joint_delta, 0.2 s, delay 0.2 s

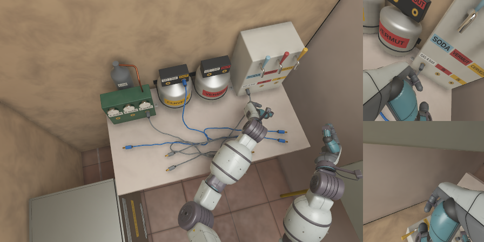R joints 17 -24 -5 126 -31 -57 139, 697 -123 358, 95 19 25, 31 -61 -73, 17, tips 24 32 133, 25 85 136, 9 54 93. L joints 45 21 -36 88 23 -60 109, 851 43 125, 40 -76 -52, -66 -63 41, 17, tips 25 -32 134, 26 -85 135, 9 -54 93. Torso joints 560. Base. Camera 311 420 1243, 36 3 -93, 9 -100 0

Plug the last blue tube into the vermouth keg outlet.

R500500500500500500500501t500500500i500500500m500500499 L511534451498583582338501t500501500i500499500m500500500 B500500500
